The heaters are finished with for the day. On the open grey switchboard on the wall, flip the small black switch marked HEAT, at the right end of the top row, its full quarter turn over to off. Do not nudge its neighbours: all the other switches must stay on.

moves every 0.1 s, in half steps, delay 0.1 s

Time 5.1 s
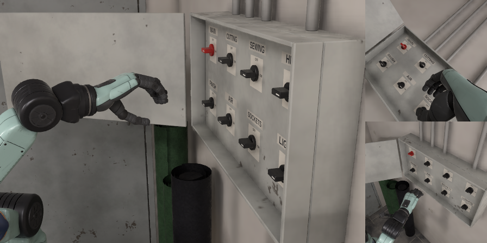C519 R483563459571563532547424544037t515521624i521573626m504573625r488574622l473576609e371620413

R571458372526522462500e530536488
R575458375526524462500e534530490
R578460377527524464500e544528491
R584462383526526462500
R588464392524526463500
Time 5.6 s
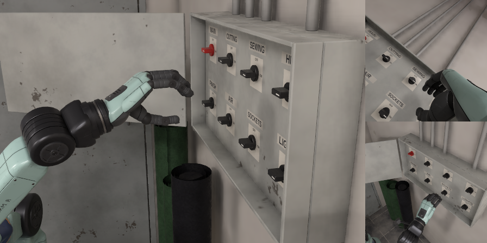C519 R497554435588538530532408524037t515521624i521573626m504573625r488574622l473576609e378628411

R593468403522526464500
R593472422522524467500
R589480442520522471500
R577486465517518478500
R562492482511514484500
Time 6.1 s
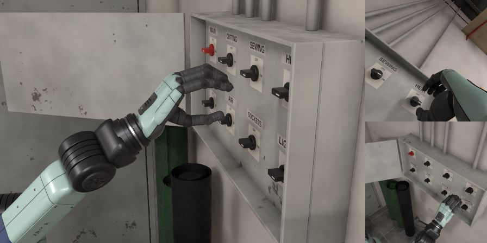C519 R515547419597514520513401506037t515521624i521573626m504573625r488574622l473576609e393633410

R542496495507510489500
hold
R510500501
hold
hold
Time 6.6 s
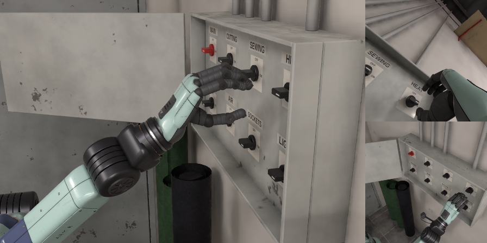C519 R522546417599507515507400501037t515521624i521573626m504573625r488574622l473576609e400635411

hold
R515498502500504500500i500499500r500497500l500497500
R531496504500506500500t500504500i500497500m500499500r500495500l500494500
R549494509500508500500i500495500m500495500l500496500
R559494510500508500500i500495500r500495500l500495500
R562496513t500503500i500494500m500495500r500496500l500496500
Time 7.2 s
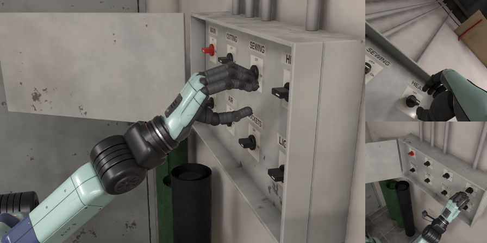C519 R525546417599507513507400501033t515523624i521571626m504572625r488569622l472571609e402633412

R556496510502506499500t500503500i500494500m500495500r500495500l500495500
R546498509t500503500i500495500m500495500r500496500l500496500
R532498506t500503500i500494500m500495500r500495500l500495500
R519498504t500503500i500494500m500495500r500494500l500495500
R511500502t500504500i500494500m500495500r500494500l500494500
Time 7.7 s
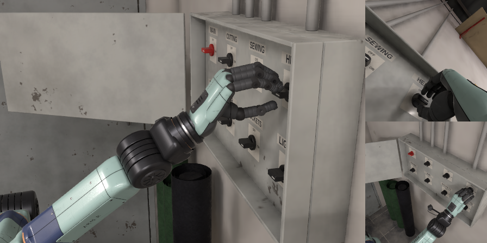C519 R535545419599507509507400500021t515527624i521562626m504564625r488563622l472565609e409630414

R506500501i500494500m500495500r500494500l500494500
Rt500504500i500497500m500495500r500494500l500494500
R503500501t499504500i500499499m500495500r500494500l500494500
Rt499504500m500499500
Rt500504500
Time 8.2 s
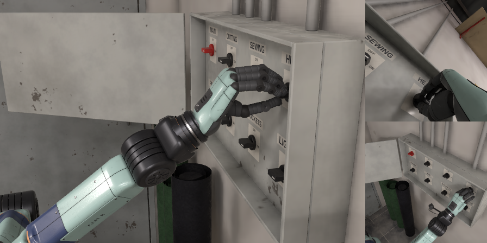C519 R537545420599507509507400500010t515532624i521557626m504557626r488554622l472556609e410630415

Rt500503499i500496499m500498499r500498500l501498500
Rt501508497i500493498m500495498
Rt502513495i499490497m500493497
R500502500497500499500t502514495
R500502500489500498500
R500502500477500498500
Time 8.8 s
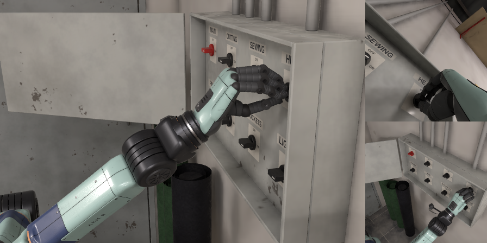C519 R537545420599507509507400500006t515535624i521556625m504557625r488550622l473552609e411630415

R500502500466502495500i500490497
R500502500456502495500
R500502500450504492500e556538517
R501504502447504491500e546522516
R501504502447504491500e538512516
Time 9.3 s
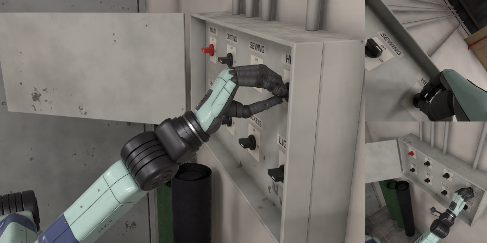C519 R537545419600505507504402521006t517535624i521557626m504555625r488550622l473552609e419637416

R501504502447504491500t499513496i499489496m501496499e534502516
R501504502447504491500e531498516
R501504502447504491500e528490515
R500504500446504489500e526484514
R502504499446504489500
